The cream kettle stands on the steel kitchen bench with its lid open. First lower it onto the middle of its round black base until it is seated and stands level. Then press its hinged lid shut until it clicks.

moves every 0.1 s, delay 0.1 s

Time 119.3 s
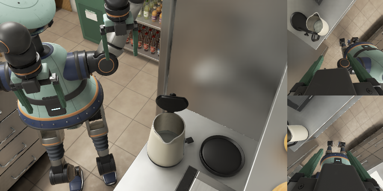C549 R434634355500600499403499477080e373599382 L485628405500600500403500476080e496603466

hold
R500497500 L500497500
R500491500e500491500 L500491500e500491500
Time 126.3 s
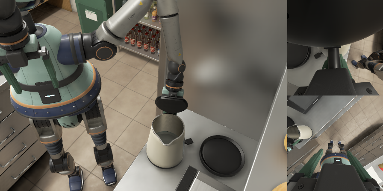C549 R434614355500600499403499477080e373578382 L529705391492587451401500517024e514589444

L499494499
L499487499
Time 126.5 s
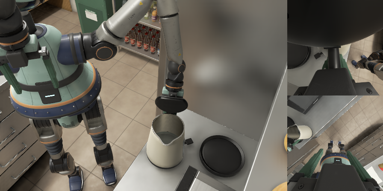C549 R434614355500600499403499477080e373578382 L529704391492587451401500517024e513588443

L499478499
L500474499e483487510
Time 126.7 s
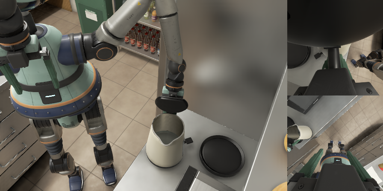C549 R434614355499600499403499477080e373578382 L529703391491588453402499517024e512587441

L501472500e487493526
L501479500e493498528
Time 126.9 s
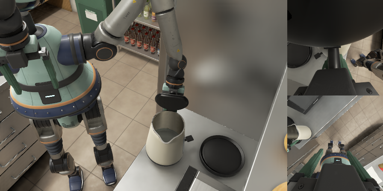C549 R434614355500600500403499477080e373578382 L529698391491588454402499518024e508583440

L501488499e499503520
hold
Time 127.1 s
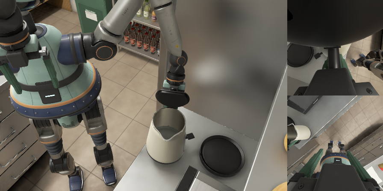C549 R434614355499600499403499477080e373578382 L529695391491588453402500517024e505582445

hold
L499495500496500500500
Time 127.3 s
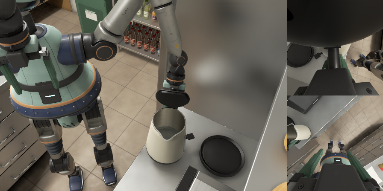C549 R434614355499600500403499477080e373578382 L529695391491588453402499517024e506582445

hold
L499495500495500501500
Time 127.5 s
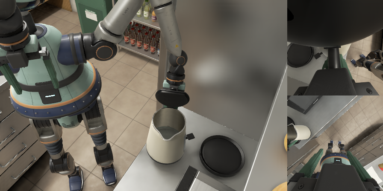C549 R434614355500600499403499477080e373578382 L529695391492588452402500517024e506582446

L500495500
hold
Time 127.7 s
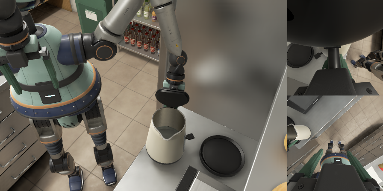C549 R434614355500600499403499477080e373578382 L529695391491587451402500518024e506583447

L504496501497501500500
L512497500496502500500
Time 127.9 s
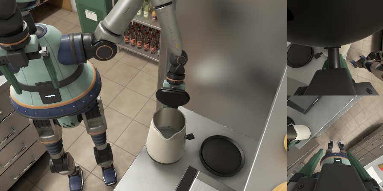C549 R434614355500600499403499477080e373578382 L529695391491587451402500518024e506583447

L523498500496504500500
L531499501497506500500
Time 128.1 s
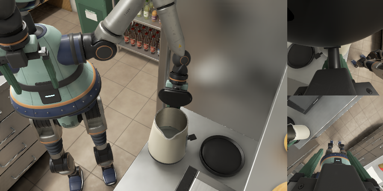C549 R434614355500600499403499477080e373578382 L533695391490587451402500520024e508584447

L537499500497506500500
L542498499496505500500
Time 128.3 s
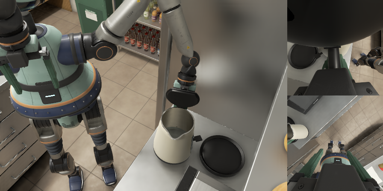C549 R434614355500600499403499477080e373578382 L542696391485587453404499527024e513588444

L545496499
L547495499497498499500
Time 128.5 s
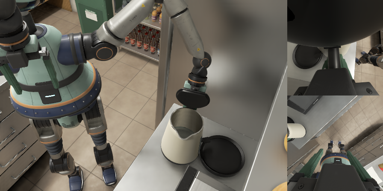C549 R434614355500600499403499477080e373578382 L551696391484586452405498530024e518593443

L547495496497492499500
L543494494496487499500
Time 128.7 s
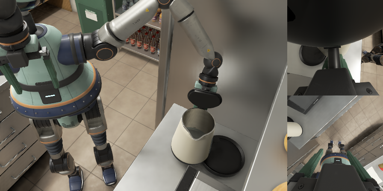C549 R434614355500600499403499477080e373578382 L562696391487587452403499525024e521596440

L537493494496484500500
L530493494497484500500
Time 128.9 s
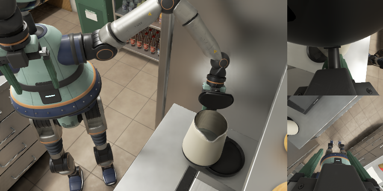C549 R434614355500600499403499477080e373578382 L568696390491587451401500517024e522598440

L522493494497484500500
L517492494497483500500
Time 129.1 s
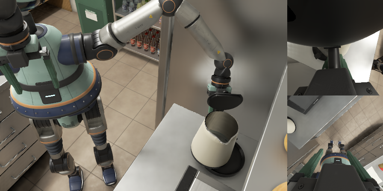C549 R434614355500600499403499477080e373578382 L574696389497587451400499504024e523599438

L512491495497485500500
L509492497497488500500
